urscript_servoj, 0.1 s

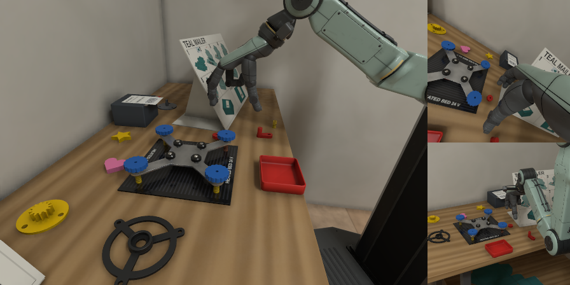R joints 26 -8 130 -4 -85 6, 456 -180 128, 0 1 -100, 84 -55 0, 102, tips 19 -6 148, 30 113 150, 8 117 150, -13 49 80. Torso joints 664. Camera 611 375 317, -16 -86 -48, -99 17 2
servoj([0.4606, -0.1335, 2.2606, -0.0667, -1.4878, 0.1023])
rq_move(30)
set_thumb([0.019, -0.006, 0.148])
set_index([0.030, 0.113, 0.150])
set_middle([0.008, 0.117, 0.150])
set_ring([-0.013, 0.049, 0.080])
set_torso([0.664])

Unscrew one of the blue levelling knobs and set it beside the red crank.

servoj([0.3248, -0.1280, 2.2328, -0.2878, -1.5155, 0.4171])
rq_move(64)
set_thumb([0.020, 0.001, 0.149])
set_index([0.030, 0.103, 0.150])
set_middle([0.008, 0.106, 0.150])
